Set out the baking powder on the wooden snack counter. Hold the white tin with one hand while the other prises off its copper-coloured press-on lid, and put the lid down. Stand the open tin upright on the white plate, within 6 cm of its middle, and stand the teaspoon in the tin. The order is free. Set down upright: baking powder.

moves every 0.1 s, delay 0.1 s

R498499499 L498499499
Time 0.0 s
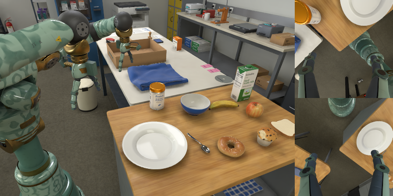C533 R465569353500600500541500591083t500451596i500549597e421537309 L481582436500600500459500409083t500550596i500451597e440560480

Lt500502499i500498499
Lt500509496i500491496
Lt500517489i500483489
Lt500519485i500480485
Lt500515487i500484487
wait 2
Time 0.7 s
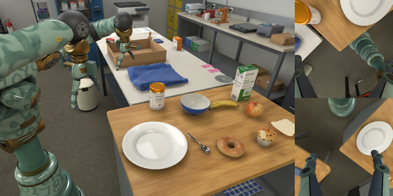C533 R465569353500600500541500591083t500451596i500549597e421537309 L481582436500600500459500409083t500571581i500429582e440560480

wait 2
Rt500498499i500502499
Rt500491495i500509495
Rt500483489i500517489
Rt500480485i500521485
Rt500485487i500517486
Ri500510491
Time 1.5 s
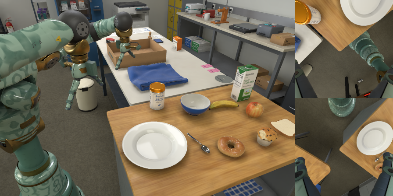C533 R465569353500600500541500591083t500430582i500570583e421537309 L481582436500600500459500409083t500573579i500428581e440560480

hold
hold
Ri500501499 L500500500501500499500
L507503498504500496500
L516507496508500493500
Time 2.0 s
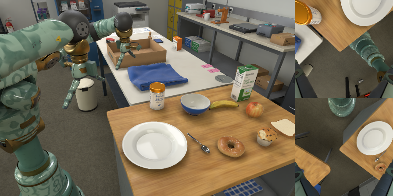C533 R465569353500600500541500591083t500427579i500573580e421537309 L483583436502600503459503409083t500573579i500428581e441559479

L528512493514501488500
L538518492519501482500
L543523492521498477500
L541526494520495473500e526497474
L529527499515491469500e519511483
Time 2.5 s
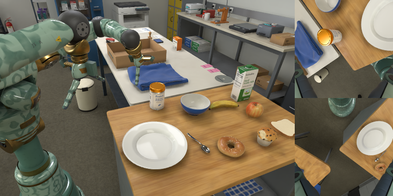C533 R465569353500600500541500591083t500427579i500573580e421537309 L504594433535586537472547416083t500573579i500428581e452552469

L516528505509487467500e512519491
L504526509503485466500e505523499
L496523510499484467500e503524501
L493515509498488475500e502517500
Re501501500 L493508506498492485500e500513501
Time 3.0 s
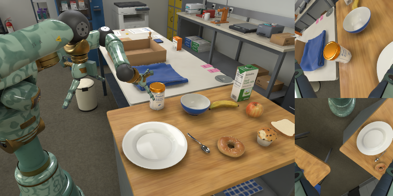C533 R465569353500600500541500591083t500427579i500573580e421537309 L508607438563554556524555420083t500573579i500428581e455563468

L494507503498494489500e498519501
L494507503498495489500e496526502
L494506505498495490500e491531506
L494506505498495490500e490532504
L493507505497494489500e488534503
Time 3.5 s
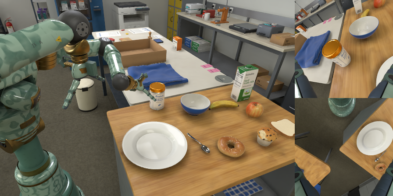C533 R465569353500600500541500591083t500427579i500573580e421537309 L506611440567542561543544421083t500573579i500428581e451577470

L493508505497494488500e487536500
L492509506497493487500e485535499
L492508506497493487500e483535497
L492508506497493487500e481536495
L491511507496491483500e474544490
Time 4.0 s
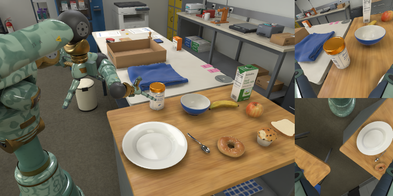C533 R465569353500600500541500591083t500427579i500573580e421537309 L502616444568530567561527426083t500573579i500428581e442596470

L489514509495489478500e462556480
L488514510495489479500e459553475
L490510509497491484500e467538475
L494504505499495491500e481522482
R499500500 Le493509491
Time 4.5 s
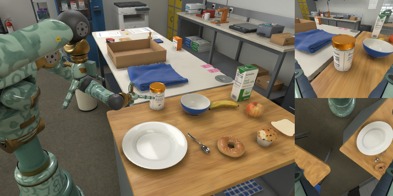C533 R465569353500600500541500591083t500427579i500573580e421537309 L498622448563514577577500437083t500573579i500428581e424619459

L499499499
hold
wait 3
L497498499
hold
L498498499
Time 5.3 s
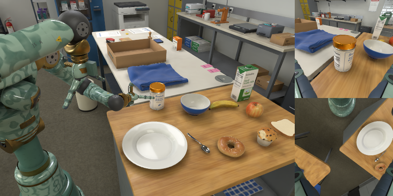C533 R465569353500600500541500591083t500427579i500573580e421537309 L497622448563514577577500437083t500573579i500428581e424620458

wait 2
R498500499
R498505500e507521498 L499504499e486523477
R498513500e514544498 L499513499e471546452
R498519498e515551500 L498519500e470549441
R499520499e512547503 L498519500e477541439
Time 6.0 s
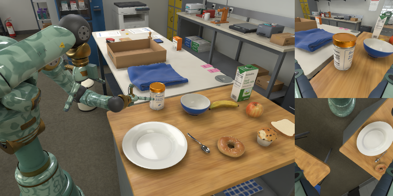C533 R465573353500600500540500591083t500427579i500573580e425552309 L497626448563514577577500437083t500573579i500428581e414635441

R498516500e510539504 L498515500e485531441
R498508500e506523503 L498508500500500499500e491517445
R498501500 Le496504463
hold
hold
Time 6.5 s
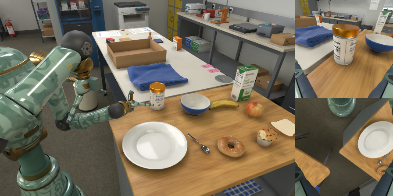C533 R465579353500600500541500591083t500427579i500573580e428563310 L497631448563514577578500437083t500573579i500428581e409643418

hold
L504502505t500499501i500501501
L510505512t500488510i500511508
L517508519
L521511524t500490508i500509506
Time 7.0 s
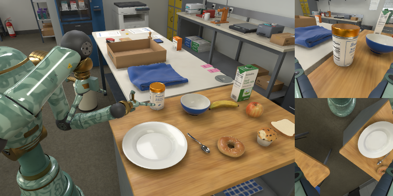C533 R464579353500600500541500591083t500427579i500573580e428563310 L500633452563514577577500437083t500567585i500434586e413643421

L521510526t500495504i500503502
L520507524t500497502i500504503
L518503522t500497502
L516500520
L513499516
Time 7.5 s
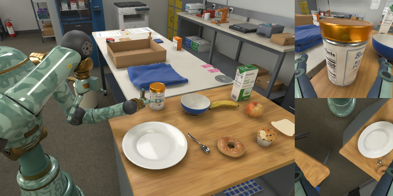C533 R465579353500600500541500591083t500427579i500573580e428563310 L512637465563514577577500437083t500559591i500442591e423640428

L509499512
L504499507
hold
hold
hold
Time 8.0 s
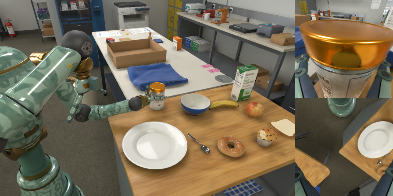C533 R465579353500600500541500591083t500427579i500573580e428563310 L516637470563514577577500437083t500558592i500442592e426639430

Rt500505505i500495505 Lt500495503i500505503
hold
Lt500495503i500505503
Rt500503502i500496503 Lt500496502i500505503
Lt500497502i500505502
Rt500498498i500499500 Lt500497502i500505502
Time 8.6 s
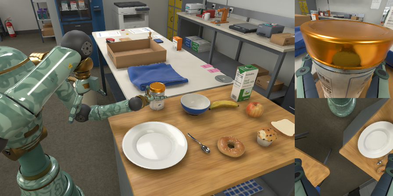C533 R465579353500600500541500591083t500433585i500566586e428563310 L516637470563514577577500437083t500551596i500449596e426639430

Rt500504504i500490507 Lt500496501i500505501
Rt500499500i500499501 Lt500495500i500506500
Rt500505503i500492505 Lt500496500i500505500
Rt500500499i500504497 Lt500496500i500504500
Lt500496500i500505500
Lt500496500i500505500
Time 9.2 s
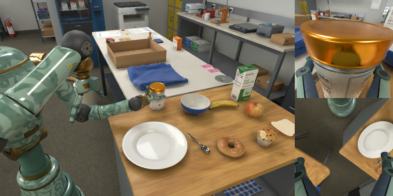C533 R465579353500600500541500591083t500435586i500562589e428563310 L516637470563514577577500437076t500544597i500458597e426639430

Lt500501500i500501500
Lt500485502i500523501
Lt500469500i500545492
Lt500458494i500556480
R501501501500499500500 L499494499i500556479
R505504504501497499500 L499487499t500460492i500556477
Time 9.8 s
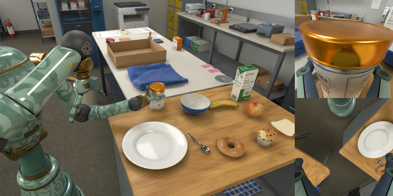C533 R465579353500600500540500591083t500434585i500566586e428563310 L516637470563514577577500437069t500541597i500460597e426639430

R510509507501495499500e503497505 L498478496500501500500e504499502
R516513510502492499500e503493508 L497469489500502500500e504499501
R522517513503489498500e505493513 L495471475500504500500e501500493
R528521516503486496500e509498518 L494481458500507500500e496503485
R530523519503482494500e512506522 L492489447500510500500
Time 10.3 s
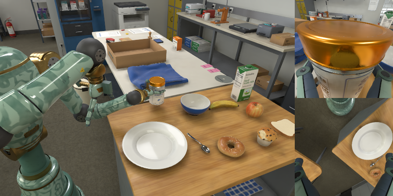C533 R474586359502600504526496596083t500434585i500566586e431561316 L515625461566514573574500433069t500540597i500460597e426640427

R529522521503479491500 L492492445500511500500
R527519522503477488500 L492494445500511500500
R523516522503476486500 L492497444500512500500
R519513520503475485500 L492500444500513500500e490500484
R517510519503475485500 L493502445500514500500e490500488
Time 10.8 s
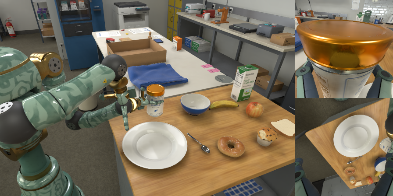C533 R490597372518597514482489598083t500434585i500566586e436568325 L512623430581515557558500418069t500540596i500460597e420642416

R515509518503476484500 L493505446500514500500e491500487
R514508517503477484500 L493507446500515500500e492500487
R512507515502480486500 L493506448500514499500e494499489
R510506513502483488500 L494506454500513499500
R508504510502487491500 L495505465500510500500
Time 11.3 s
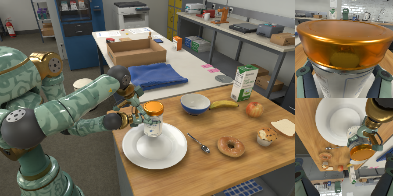C533 R499602382535588530441496581083t500434585i500566586e437574328 L510626400593514534534500406069t500540596i500460597e415642410

R505502507501491493500 L496503476500507500500
R502501504500494496500 L498501486500504500500
L499500495500502500500
L499499499
hold
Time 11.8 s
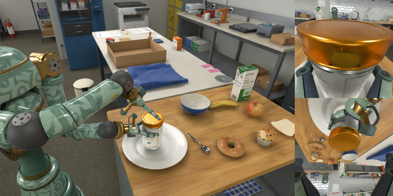C533 R502603385538585536431500572083t500434585i500566586e437576329 L509628391596514525525500403069t500540596i500460597e414641408

hold
hold
R498499500
R497499500 L499499501
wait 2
R498499500
hold
R499500500t500505505i500495503
R502506503
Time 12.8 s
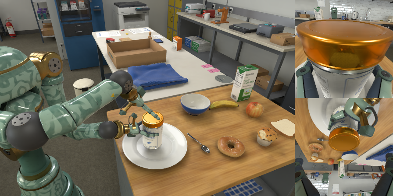C533 R502603385538585536431500572083t500435586i500565587e437576329 L509628391596514525525500403069t500540596i500460597e414641409

R505515507
R508522510t500505503i500495504
R509524511t500512507
R508521510i500496503
R506516507t500506503i500494503
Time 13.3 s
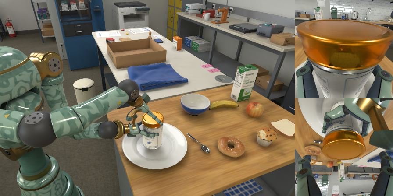C533 R507614390538585536431500572083t500447595i500558592e438581337 L509628391596514525525500403069t500540596i500460597e414641409

R502509504t500503501i500494503
R499502501t500502501i500495503
hold
Rt500502500i500497502
R498499499501500500500t500503500i500496502
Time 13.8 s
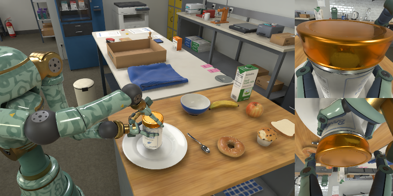C533 R508617391538585536431500572083t500451597i500552595e439582339 L509628391596514525525500403069t500540596i500460597e414641409

Rt500503500i500495502
R498499500t500505500i500495501
Rt500502500i500494500
Rt500506502i500490503
Rt500523503i500466503
Rt500539499i500446493
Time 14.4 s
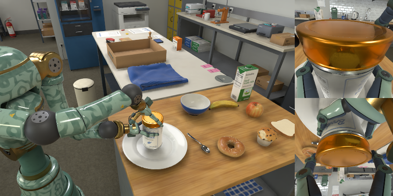C533 R508617391538585537431499572081t500454596i500545597e438583339 L509628391596514525525500403069t500540596i500459597e414641409

Rt500544496i500440486
Rt500544495i500441485
R498498500t500543494i500441484
R498495500
R498491500
R498487500
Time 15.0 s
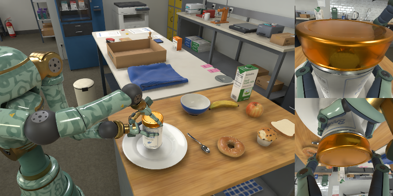C533 R508616391538585537431499573078t500456597i500544598e439582340 L509627391596514525525500403069t500539597i500459597e414641408

R498484498
R498479493500501500500
R498476486501502500500
R498484471502504502500
R499496457502506503500 L498499500
